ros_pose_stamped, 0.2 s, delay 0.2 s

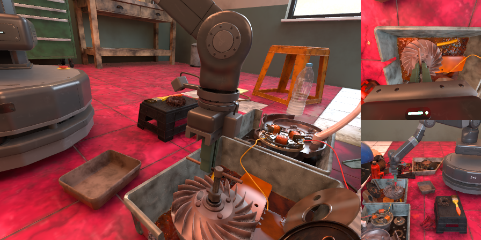R 638 393 160, 0 0 -100, -35 94 0, 6. Camera 856 171 378, -76 52 -39, 55 84 5
pose: {position: {x: 0.6376, y: 0.3926, z: 0.1597}, orientation: {x: 0.178, y: -0.984, z: 0.001, w: 0.001}}
gripper: {position: 0.0061}

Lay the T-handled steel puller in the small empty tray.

pose: {position: {x: 0.6424, y: 0.3842, z: 0.1595}, orientation: {x: 0.371, y: -0.929, z: 0.000, w: 0.002}}
